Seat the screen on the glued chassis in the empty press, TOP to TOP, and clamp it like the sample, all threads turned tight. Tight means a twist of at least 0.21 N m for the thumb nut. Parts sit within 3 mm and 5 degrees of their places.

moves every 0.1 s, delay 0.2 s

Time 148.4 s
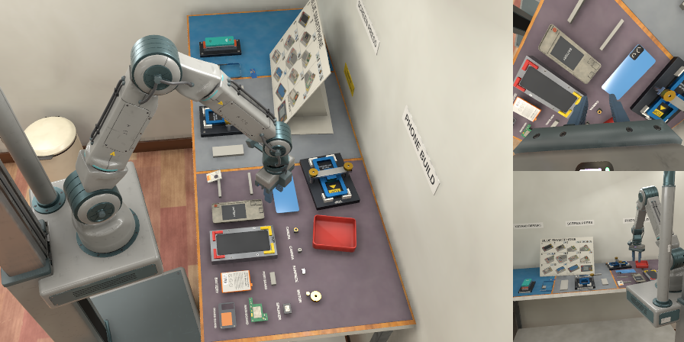C551 R518782452499600501558500582039e456662448

R526500436499480499500
R526501435500481500500
R527509435500481500500
R527518436499480500500
R524527441499481499500
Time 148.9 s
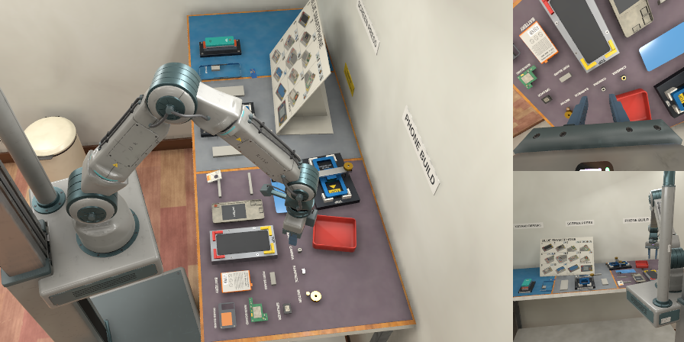C551 R533783416499600500523500597039e467669431

R521530450500483499500
R514523466500488500500
R508514482499492500500
R503505495
R501501499500499499500
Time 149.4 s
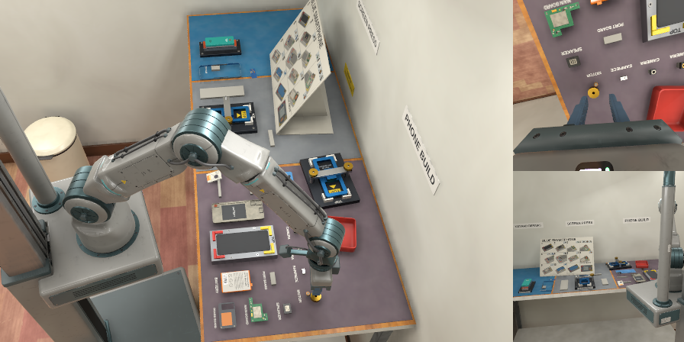C551 R543795394499600500498500600039e478681417

hold
hold
hold
R499503500
R499507499
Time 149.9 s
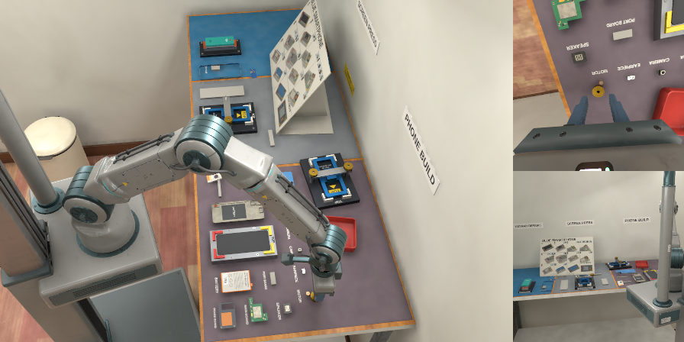C551 R543795394499600500497500600039e478681417

R499514499
R499519499
R499521499
R500518499
R500513500
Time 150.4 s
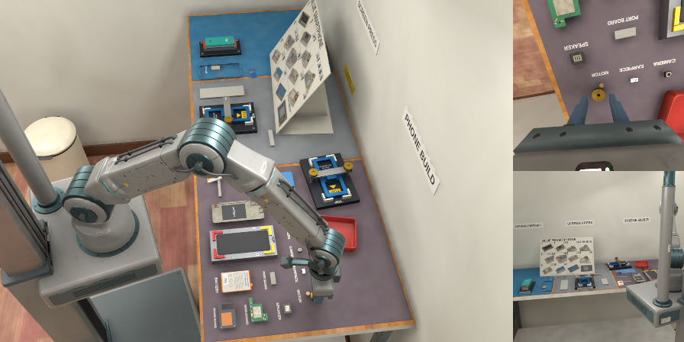C551 R542802394499600500497500600039e481685416

R500507500
hold
hold
R500500500500500500481
hold
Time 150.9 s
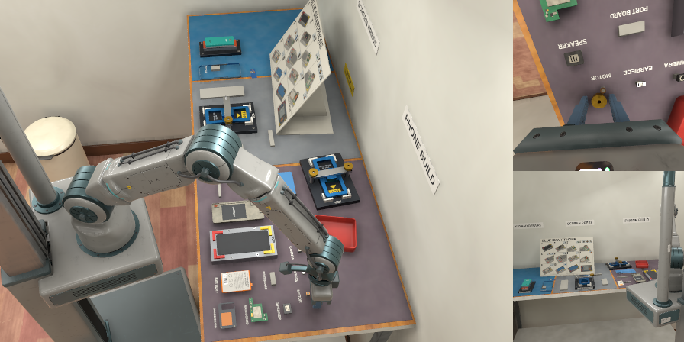C551 R542806393499600500497500600039e482687415

hold
hold
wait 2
R500495500500500500490
R500488501500499500500
R498473504500496500500
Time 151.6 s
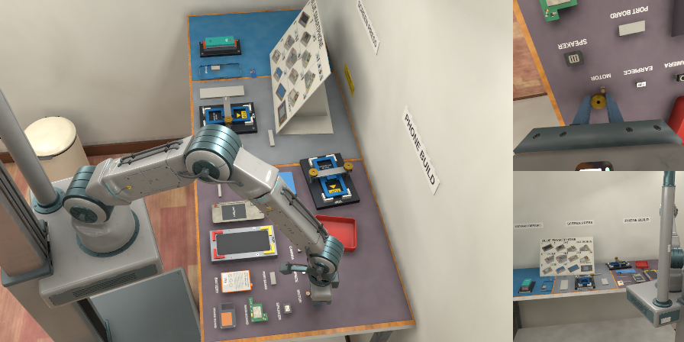C551 R543805393499600500497500600027e482686415

R496460511500490500500
R490452526500478500500
R485453542499465500500
R479464556499457500500
R477478563499453501500
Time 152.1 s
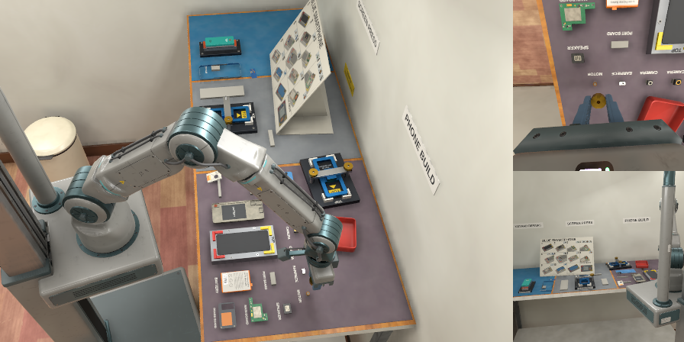C551 R539787403500600500468500595027e472673419

R476491565500452501500
R477497566500452501500
R476500565500453500500
R476500566500453500500
R476500566500452500500
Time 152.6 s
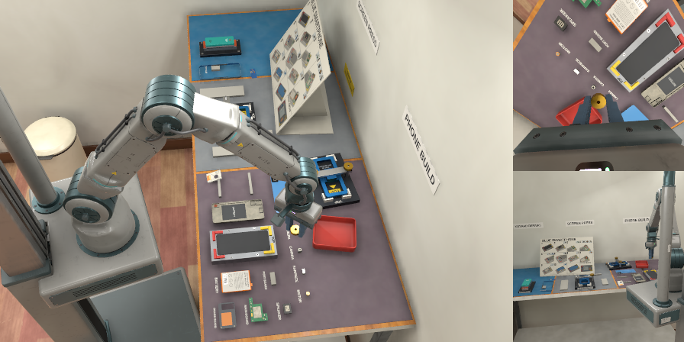C551 R525781439500600499405501532027e461664428

R476500566500452500500
R476500566500452501500
R476500566500453501500
R476500566500453500500
R476500565500453500500
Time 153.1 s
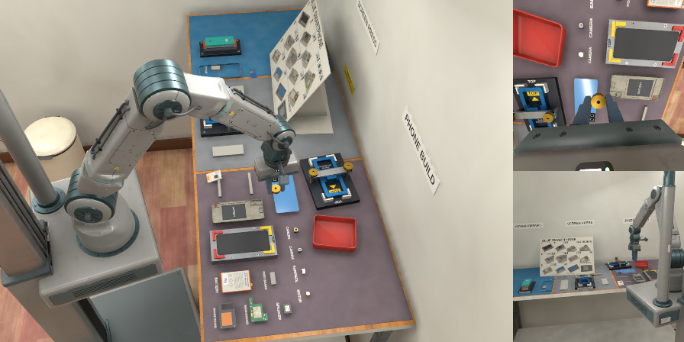C551 R513781472500600499413500450027e458662436

R476500566500452500500
R476500566500452500500
R476500566500452500500
R475500566501453500500
R476500566501453500500
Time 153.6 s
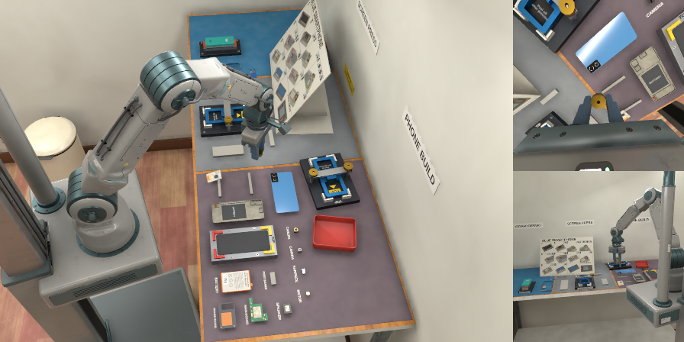C551 R501781502501600499473500404027e462666446

R476500565500452500500
R476499566500452500500
R476500566500452500500
R476500565500453500500
R476500563500453500500
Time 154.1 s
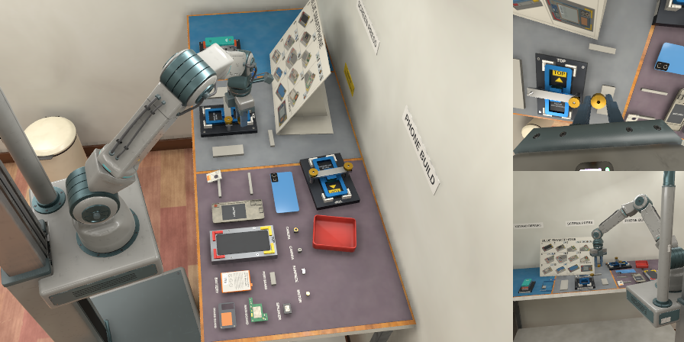C551 R488781535501600500554500416027e468677462

R477501559501455500500
R480503553501458500500
R485509541500466500500
R489514529500475500500
R494514516501485500500
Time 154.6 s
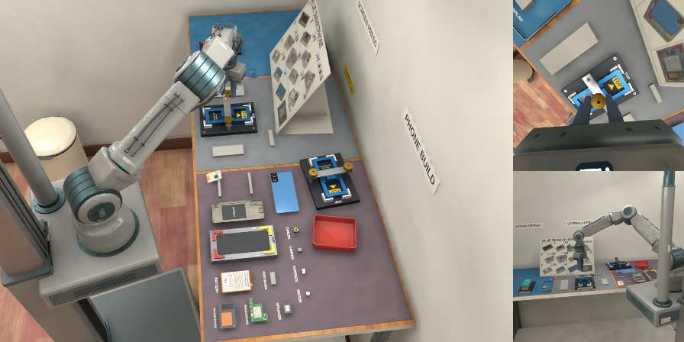C551 R477784565500600500598500480027e470693480

R498509508501492500500e504513505
Re505509501
hold
R500500500
hold
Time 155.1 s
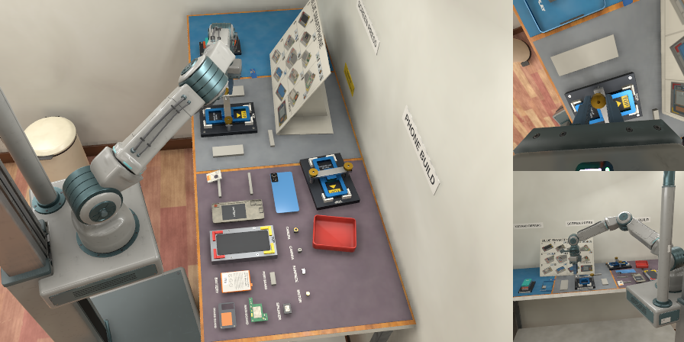C551 R476787568500600501600500490027e471700484

hold
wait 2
R499501500
R500503500
R500507499
R501509499
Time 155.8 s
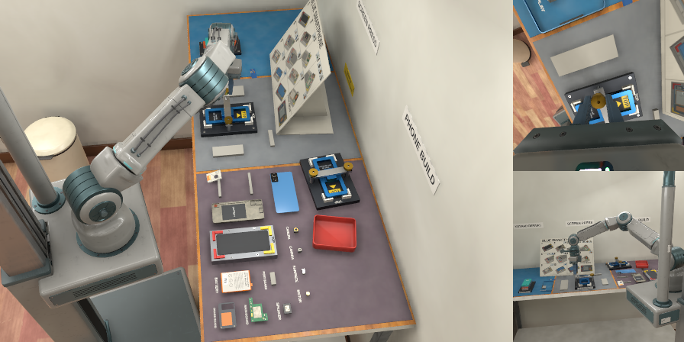C551 R475788568500600501599500490027e471700484

R500508499
R501505500
hold
R499502500
hold
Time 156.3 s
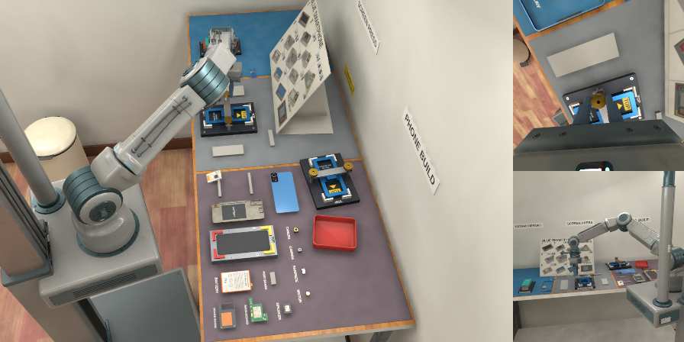C551 R476791568500600501599500490027e472701485

hold
R499501501
R499503501
R499505500
R499505500500502500500
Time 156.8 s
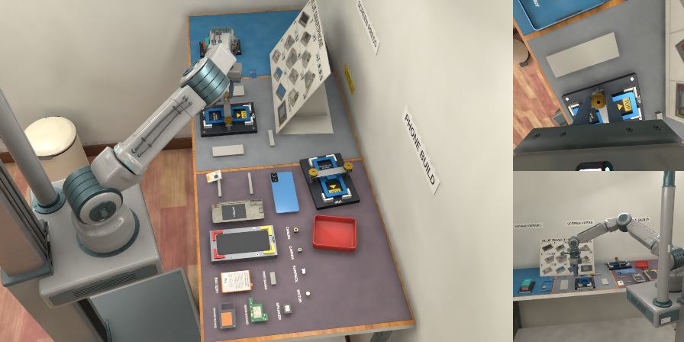C551 R476792568500600501599500490027e472702485

R500503500500516500500
R499502500500533500500
R499502500500548501500
R499502500500557501500
R499501500500561500500
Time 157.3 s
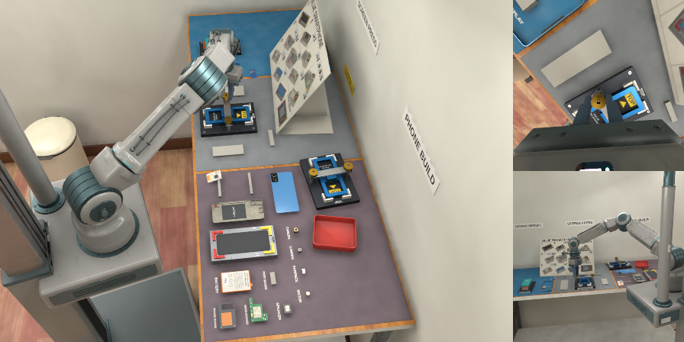C551 R476792568500600501588500453026e470700486

R499501500501562500500
R499501500501562501500
R498501501501562501500
R498501501501562501500
R498501501501562500500
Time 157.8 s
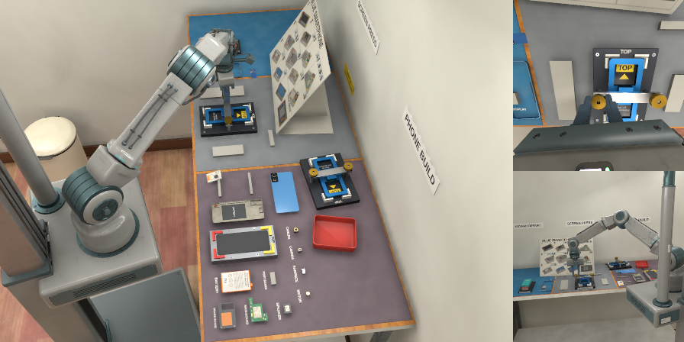C551 R476793568501600500490500401025e462694490

R498500501501561500500
R499500501501561501500
R499500501501561501500
R499500501501562500500
R499500501501562500500
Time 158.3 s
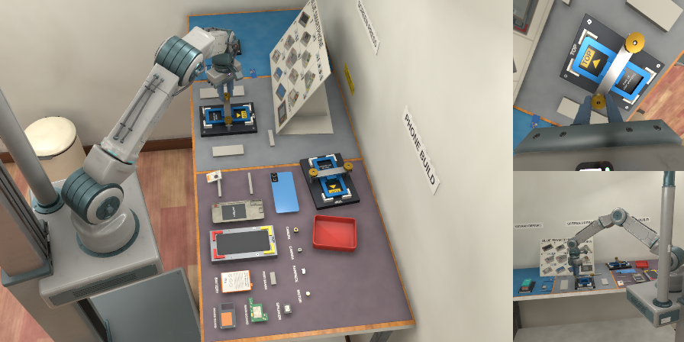C551 R476793567501600499412500452025e455691494

R499500502501562501500
R499500502501561501500
R499500501501561500500
R499500501501561500500
R499499501501562501500
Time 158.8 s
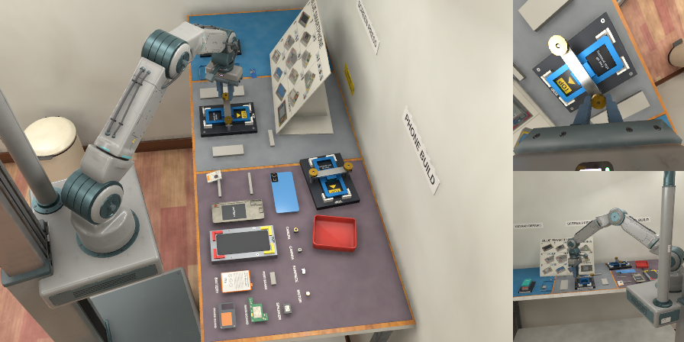C551 R476793567500600499416501554025e447689498

R500499501501562501500
R500499501501561501500
R500499501501561500500
R500499501501561500500
R500499501501561500500
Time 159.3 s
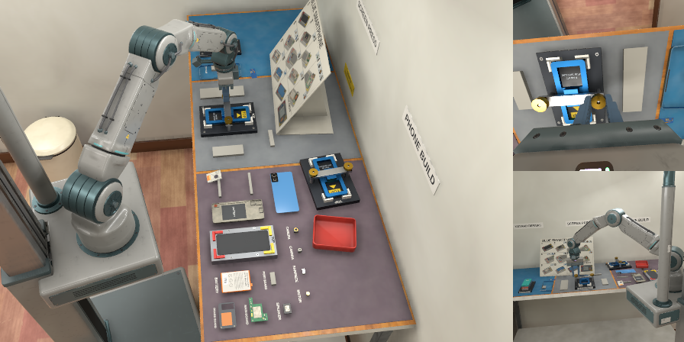C551 R476793567499600499519501598025e439689502

R500499501501561500500
R500499501501562500500
R500499501501562500500
R500499501501561500500
R499499501501561500500
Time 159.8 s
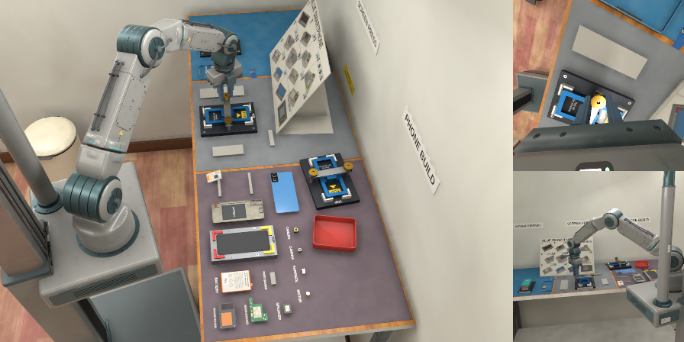C551 R477793567499600500595501530025e431691506

R499499501501561500500
R499499501501559500500
R499499501501546500500
R499500501500533501500e482510509
R498501500500525501500e468524519
